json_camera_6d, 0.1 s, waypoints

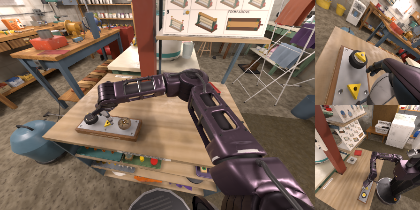R -237 58 489, -2 73 68, -76 -45 46, 72, tips 13 -2 105, 20 82 105, 5 82 105, -8 34 53, -18 32 48. Base. Head -15 44. Camera 1261, 0 -71 -70
{"arm": {"position": [-0.237, 0.058, 0.489], "rotation": [-0.647, 0.507, -0.570, -0.762, -0.454, 0.462], "gripper": 0.072, "thumb": [0.013, -0.002, 0.105], "index": [0.020, 0.082, 0.105], "middle": [0.005, 0.082, 0.105], "ring": [-0.008, 0.034, 0.053], "little": [-0.018, 0.032, 0.048]}, "base": [0.000, 0.000, 0.000], "head": [-0.269, 0.775]}

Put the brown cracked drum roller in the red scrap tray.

{"arm": {"position": [-0.227, 0.037, 0.468], "rotation": [-0.661, 0.424, -0.619, -0.745, -0.467, 0.476], "gripper": 0.072, "thumb": [0.013, -0.003, 0.105], "index": [0.020, 0.081, 0.106], "middle": [0.005, 0.083, 0.105], "ring": [-0.008, 0.034, 0.054], "little": [-0.018, 0.033, 0.049]}, "base": [0.000, 0.000, 0.000], "head": [-0.253, 0.771]}
